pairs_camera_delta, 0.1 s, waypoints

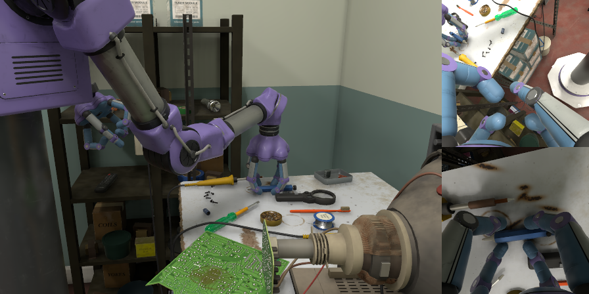R 146 126 1149, 0 93 37, 66 27 -70, 47, tips 0 -33 178, 34 0 179, 0 33 178, -33 1 178. L -307 -14 1087, 62 78 -11, -27 7 -96, 15, tips 0 1 179, 34 0 132, 0 -34 132, -34 0 132. Camera 1233, 0 -95 -30

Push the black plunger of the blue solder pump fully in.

R: position x=-1 y=+2 z=+0 rotation rx=+0.2 ry=-0.5 rz=-0.1 grip=+3 thumb thumb_x=+0 thumb_y=-1 thumb_z=-1 index index_x=+0 index_y=+0 index_z=-1 middle middle_x=+1 middle_y=+3 middle_z=+1 ring ring_x=-2 ring_y=-2 ring_z=+1 | L: position x=+0 y=+0 z=+0 rotation rx=-0.1 ry=-0.2 rz=-0.2 grip=+1 thumb thumb_x=+0 thumb_y=+0 thumb_z=+0 index index_x=+0 index_y=+0 index_z=+0 middle middle_x=+0 middle_y=+0 middle_z=+0 ring ring_x=+1 ring_y=+0 ring_z=+1
